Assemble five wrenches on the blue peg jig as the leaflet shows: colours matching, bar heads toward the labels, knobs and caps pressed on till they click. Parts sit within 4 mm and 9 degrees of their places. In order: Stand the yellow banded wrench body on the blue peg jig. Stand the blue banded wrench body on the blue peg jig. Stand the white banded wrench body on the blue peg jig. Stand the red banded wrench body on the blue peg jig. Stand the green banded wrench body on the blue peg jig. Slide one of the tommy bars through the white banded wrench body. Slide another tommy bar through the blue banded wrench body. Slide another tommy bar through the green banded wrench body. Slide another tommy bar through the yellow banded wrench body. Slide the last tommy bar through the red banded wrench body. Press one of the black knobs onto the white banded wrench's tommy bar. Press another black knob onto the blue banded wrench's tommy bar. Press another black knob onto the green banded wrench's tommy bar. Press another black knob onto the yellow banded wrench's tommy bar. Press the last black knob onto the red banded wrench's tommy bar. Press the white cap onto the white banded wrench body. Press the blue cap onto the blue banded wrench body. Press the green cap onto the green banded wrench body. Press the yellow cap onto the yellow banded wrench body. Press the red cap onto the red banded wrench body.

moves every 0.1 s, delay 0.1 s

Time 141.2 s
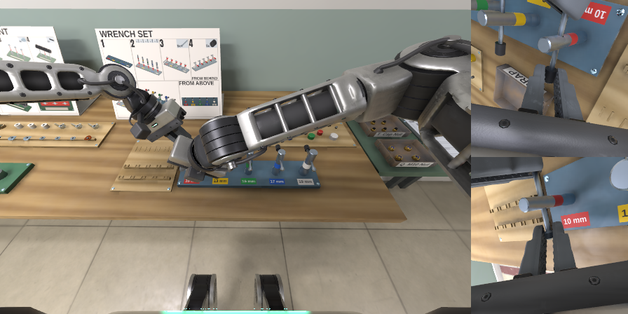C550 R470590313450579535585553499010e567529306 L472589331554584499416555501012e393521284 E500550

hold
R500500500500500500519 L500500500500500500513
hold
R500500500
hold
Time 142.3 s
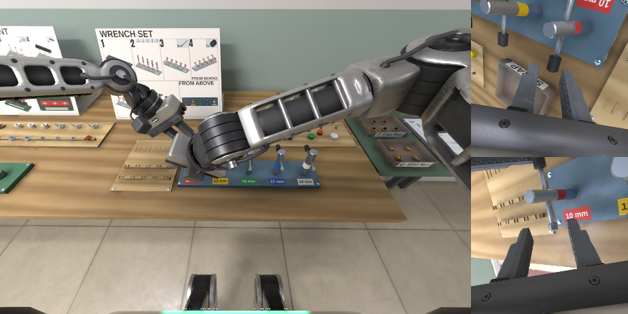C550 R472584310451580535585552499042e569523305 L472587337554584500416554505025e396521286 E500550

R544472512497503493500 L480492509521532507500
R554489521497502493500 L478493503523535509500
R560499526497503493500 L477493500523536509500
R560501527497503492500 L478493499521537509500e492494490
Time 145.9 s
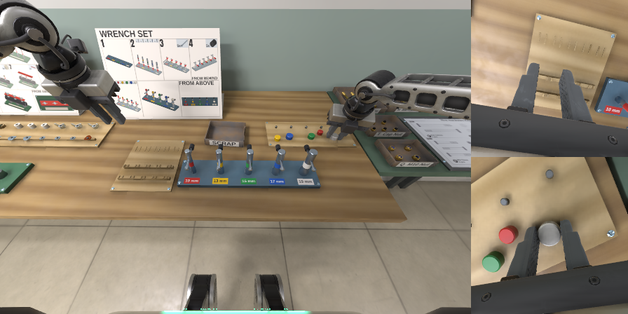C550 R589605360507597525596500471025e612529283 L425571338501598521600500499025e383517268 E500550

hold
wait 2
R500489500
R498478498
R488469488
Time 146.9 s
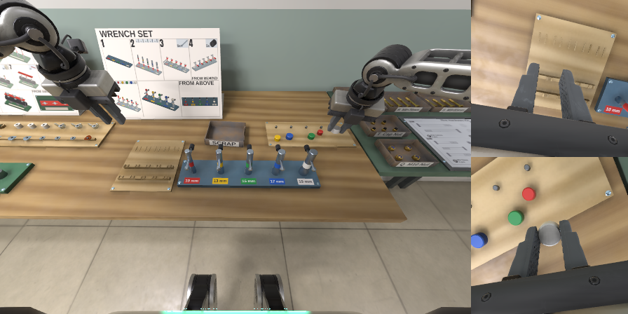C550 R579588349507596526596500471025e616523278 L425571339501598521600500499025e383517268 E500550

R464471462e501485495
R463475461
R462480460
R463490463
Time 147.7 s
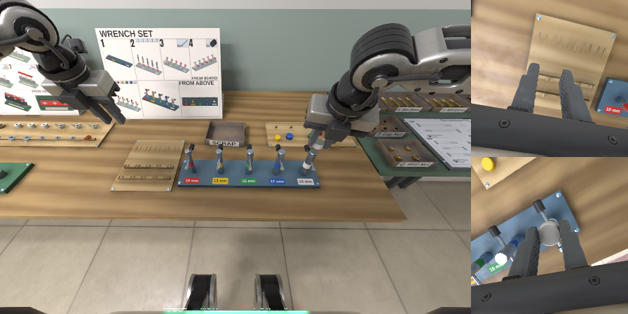C550 R552578321508596525596500471025e614515279 L425571339501598521600500499025e383517268 E500550

hold
hold
R500500500
R500501500
R500504500
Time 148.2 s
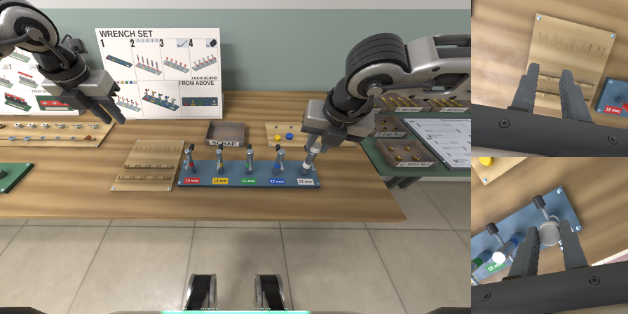C550 R552579321507597525596500471025e614515279 L425571338501598521600500499025e383517268 E500550

R500507499
R501509499500499500500
R501510500
R500510500
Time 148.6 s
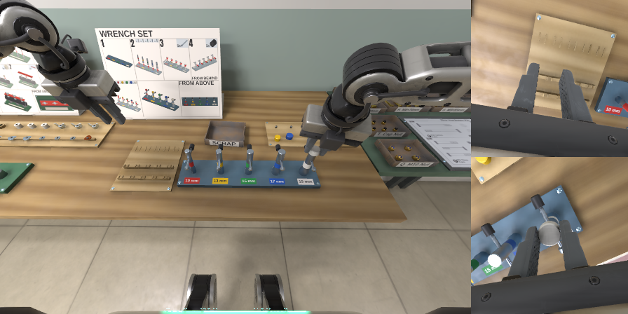C550 R552582321507597525596500472025e614517280 L425571338501598521600500499025e383517268 E500550

R500510500e498500502
R500508499
hold
R500503500
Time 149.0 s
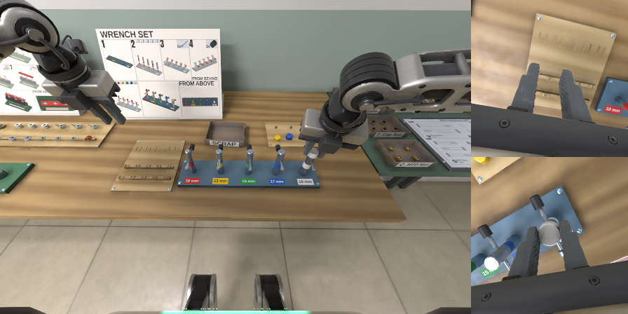C550 R552583321507596526596500472025e614517280 L425572339501598521600500499025e383517268 E500550

R500500500
hold
hold
R500500500500500500517
hold
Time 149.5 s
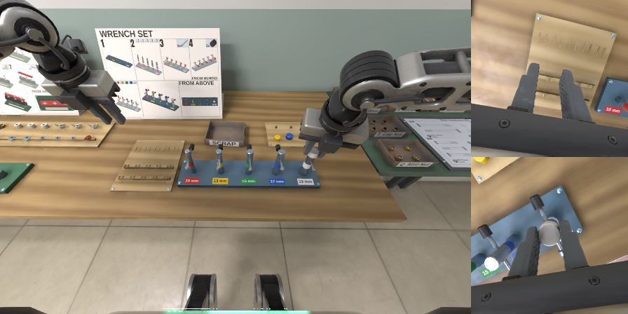C550 R552583321507597525596500472025e613517280 L425572338501598521600500499025e383517268 E500550

hold
hold
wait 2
R500489500
R500478503500501500497
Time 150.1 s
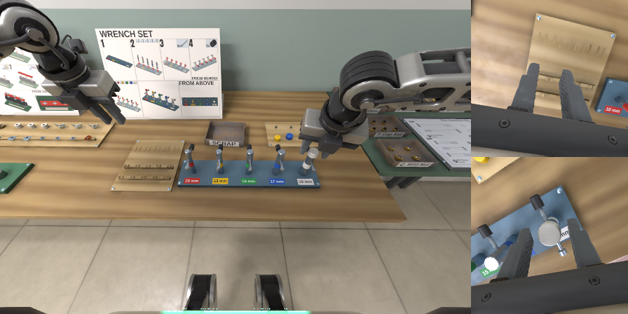C550 R552583321507597525596500472042e613517280 L425572338501598521600500499025e383517268 E500550

R499476519500502500500
R498482537499504500500
R497496550499505500500
R497510554500506500500
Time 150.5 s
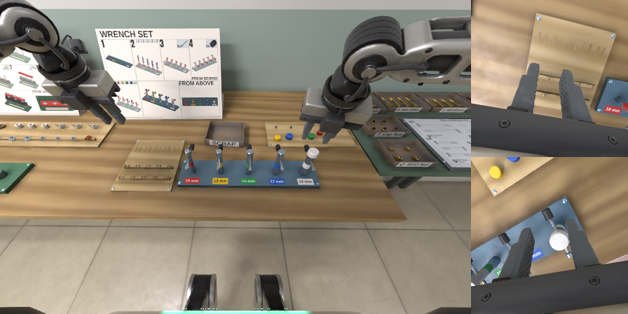C550 R551575329508597524595500469039e611513282 L425571339501598521600500499025e382517268 E500550

R498525551501506500500e475511524
R498536544501506500500e474514523
R499541536501505500500
R499538528501505500500
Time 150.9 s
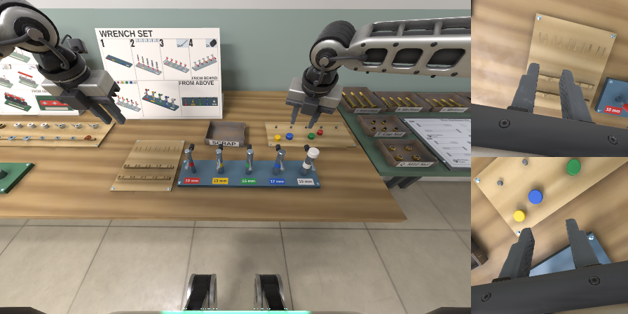C550 R550585352510597523591500460039e598519294 L425571338501598521600500499025e383517268 E500550

R500530519
R500520513501502500500
R500510507
hold
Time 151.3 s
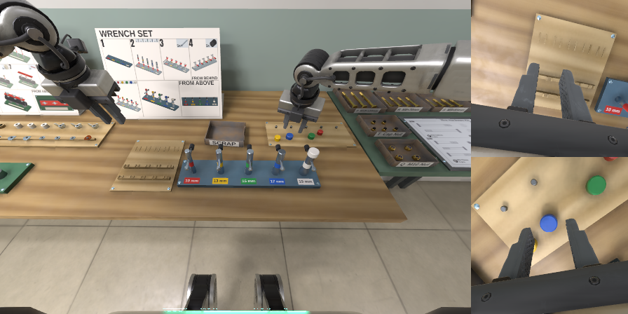C550 R550596359511597523590500455039e593524297 L425571338501598521600500499025e383517268 E500550

hold
hold
R500509500
R500518500
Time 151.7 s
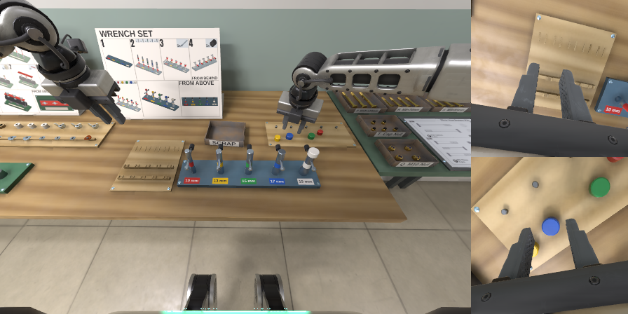C550 R550598360511597523590501456039e593525298 L425571339501598521600500499025e383517268 E500550

R500522500
R500518501
R500510500
R500503500
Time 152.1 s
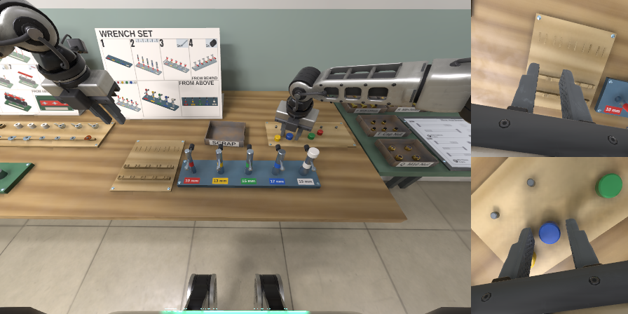C550 R550605360511597523590500455039e592528298 L425571338501598521600500499025e383517268 E500550

R500500500
hold
R500500500500500500461
hold
hold
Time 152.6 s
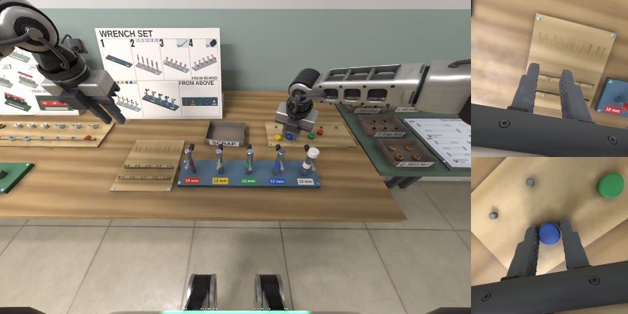C550 R550605360511597523590500456024e592529298 L425571338501598521600500499025e383517268 E500550

hold
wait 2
R500489500
R498476497
R492466484500498500500
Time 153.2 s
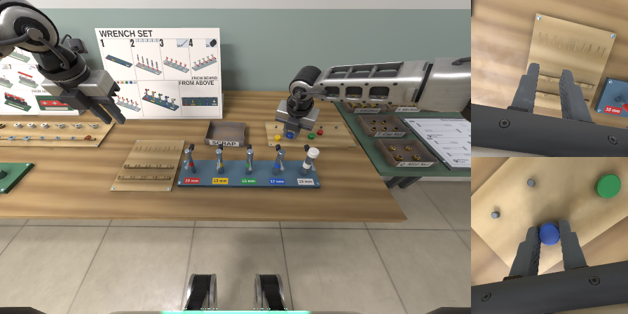C550 R550600359511597524590501456024e593526298 L425571338501598521600500499025e383517268 E500550

R486463470499496499500
R482461461499495499500
R479462456499494500500
R478466453500494500500e506476491
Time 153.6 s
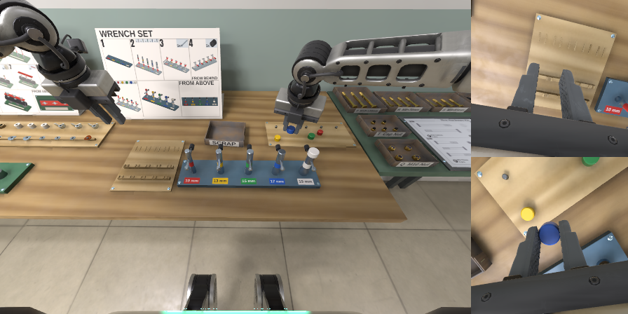C550 R542584344510597524593500462024e598517294 L425571338501598521600499499025e383517268 E500550

R478470452500494500500
R478480454499494500500
R480492458499495500500
R486505471499497500500
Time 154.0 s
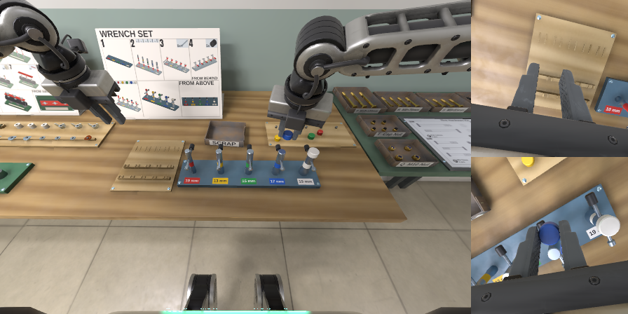C550 R535575327508596525595500469024e598511292 L425571339501598521600500499025e383517268 E500550

R492511484
R497510494
hold
R500500500
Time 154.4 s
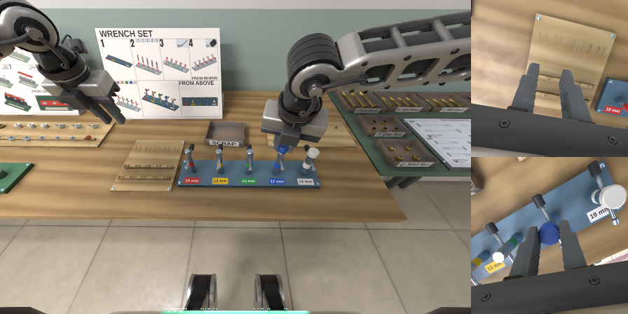C550 R532579321507597525596500471024e597512293 L425571338501598521600500499025e383517268 E500550

hold
R500500500
R501503500
R501507500
R501509500
R500510500
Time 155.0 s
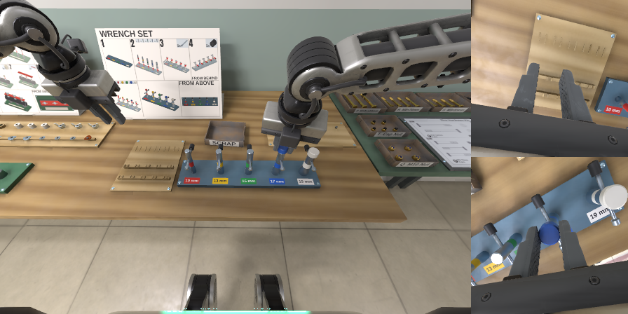C550 R532580321507597525596500471024e597513293 L425571338501598521600500499025e383517268 E500550

R500511500
R500510499
R500507499
hold
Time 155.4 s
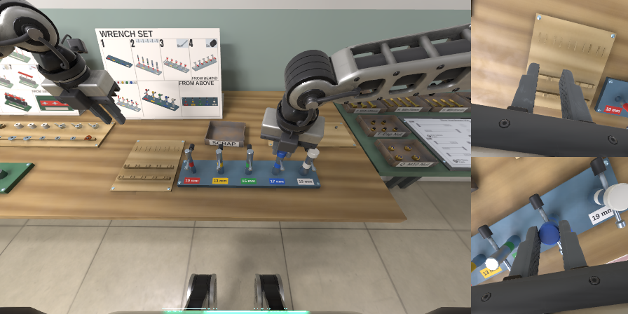C550 R532583321507596525596500471024e597514294 L425571339501598521600500499025e383517268 E500550

R500503500
R500500500
hold
hold
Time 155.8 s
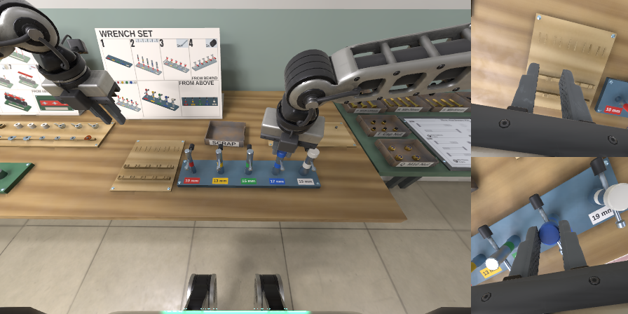C550 R532583321507597525596500471024e597514294 L425571338501598521600500499025e383517268 E500550

R500500499500499500516
hold
hold
hold
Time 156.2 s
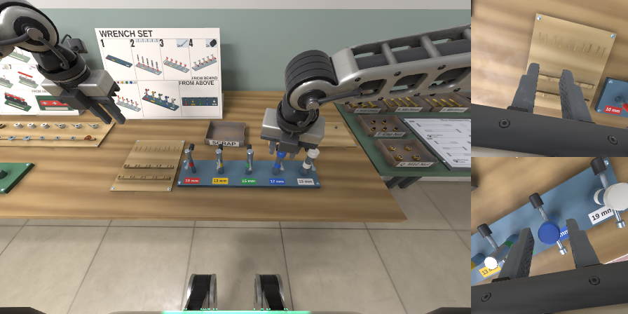C550 R532583321507597525596500472040e597514293 L425571338501598521600500499025e383517268 E500550

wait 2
R500488501
R503478503
R514476514
R526482527
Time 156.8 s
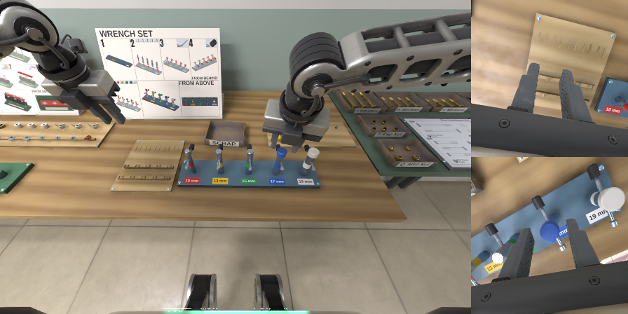C550 R533577322507597525596500472040e598512293 L425571339501598521600499499025e383517268 E500550

R536491537
R540500541e515504489
R541510542
R539518541
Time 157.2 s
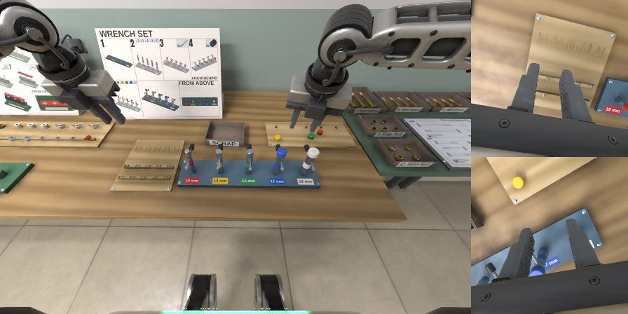C550 R550575340507597525596500472040e606513287 L425571338501598521600500499025e383517268 E500550

R536529538
R533536534
R528538529
R523534524
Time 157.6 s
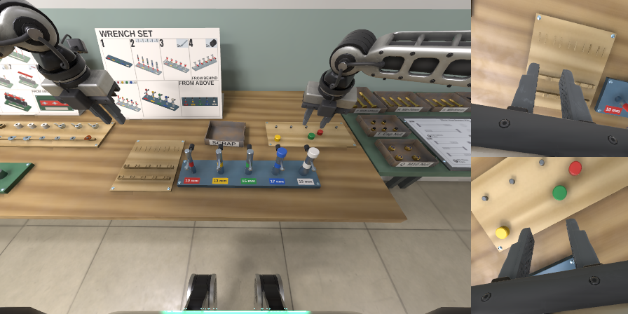C550 R564589354507597524596500472040e607521287 L425571338501598521600500499025e382517268 E500550

R516526518
R510517512
R505508505
hold
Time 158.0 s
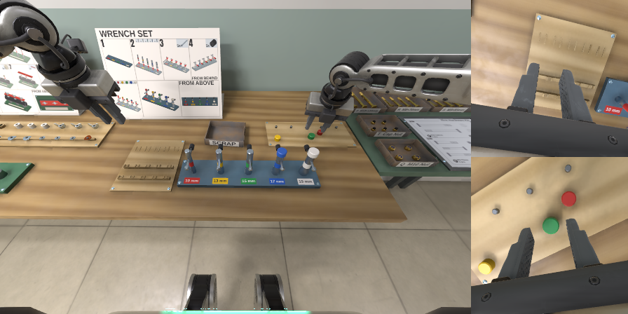C550 R569596360507597525596500472040e606525289 L425571338501598521600500499025e382517268 E500550

R500501500
hold
R499502500
R499509500
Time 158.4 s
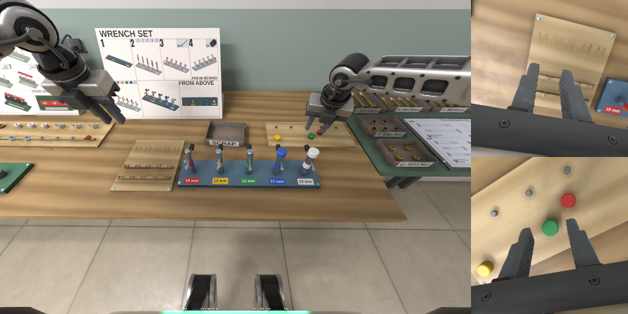C550 R569597360507597525596500472040e606526289 L425571338501598521600500499025e383517268 E500550

R499517500
R500520500
R500517500
R500511499
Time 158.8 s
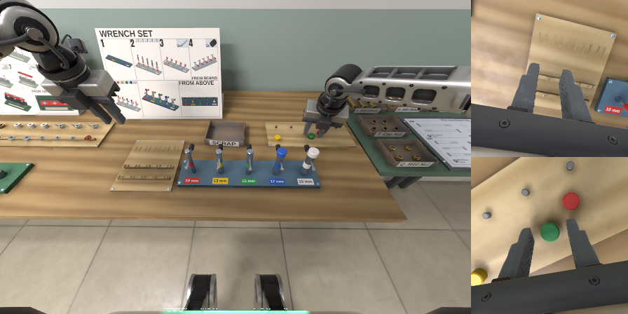C550 R569603360507597525596500472040e605528290 L425571338501598521600500499025e383517268 E500550

hold
hold
hold
R500500500500501500461
hold
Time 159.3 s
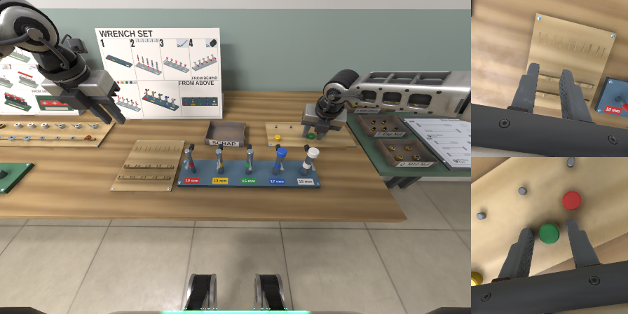C550 R569605360507597525596500472040e605530290 L425571338501598521600500499025e383517268 E500550

hold
hold
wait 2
R500489500
R497477498
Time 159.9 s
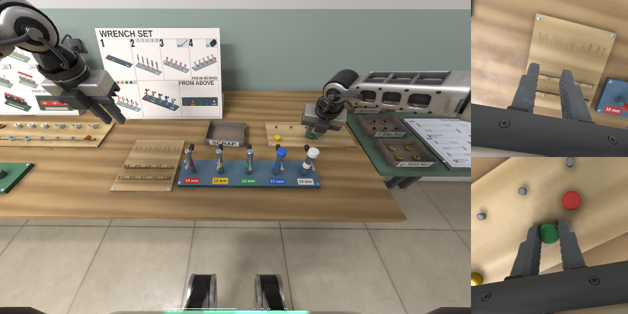C550 R569604360507597525596500471022e605529290 L425571338501598521600500499025e383517268 E500550

R484470490e501482498
R469470480
R460471473
R456473470 L500500500
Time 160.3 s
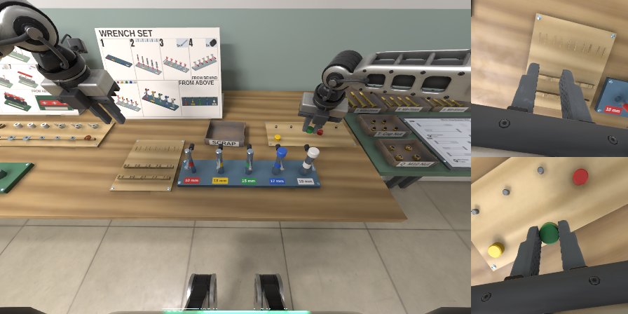C550 R560592354507596525596500471022e605523289 L425571338501598521600500499025e383517268 E500550

R454475469
R453476469
R454477469
R454478469e477483511
